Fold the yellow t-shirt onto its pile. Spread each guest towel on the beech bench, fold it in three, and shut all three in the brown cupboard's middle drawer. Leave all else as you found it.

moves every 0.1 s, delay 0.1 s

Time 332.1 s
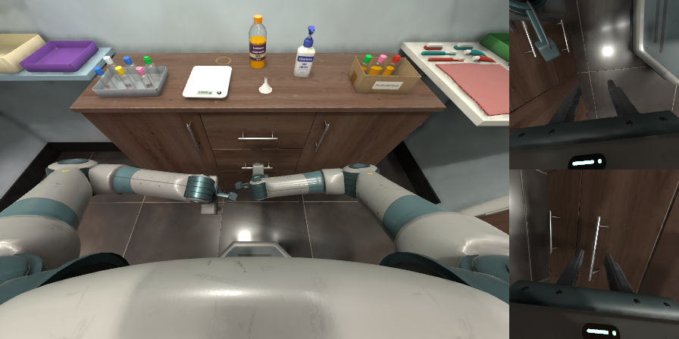C558 R502693369499567574500426567047e582621313 L460674317499597525501525403060e376603304 E500558

hold
hold
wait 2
R501500500 L500496502
R501501501500500500497 L499492505
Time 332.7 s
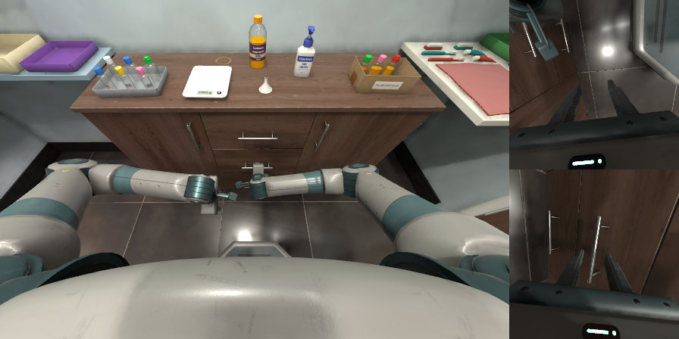C558 R502694371499567574500426567047e582621313 L460674317499597525501525403060e376603304 E500558

R501502502 L498486510499500500500
R500502503 L497482514
R500503504 L496477517
R500503504501500500496 L496475519498500500500
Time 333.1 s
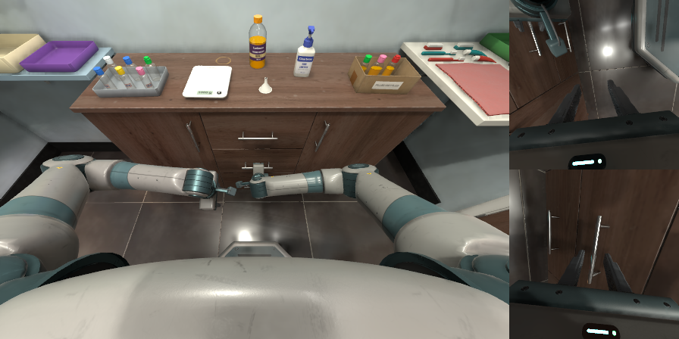C558 R502695372499567574500426567044e582621313 L459669321500597525501525403060e375599306 E500558

R501504505 L496472521
R501504505 L496472522498500500500
R501504505 L496471522
R500504505500500500497 L495472521498500500500
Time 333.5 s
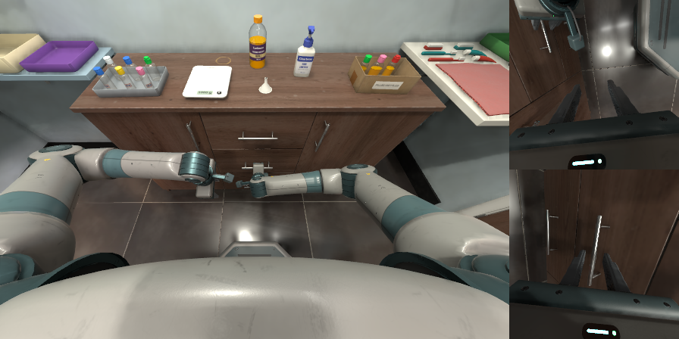C558 R502697373499567575499425567040e581621313 L458661328500597523501523403060e373592309 E500558

R500503504 L496474519
R500503504 L496477517
L498481514499500500500
R500501502 L498486510
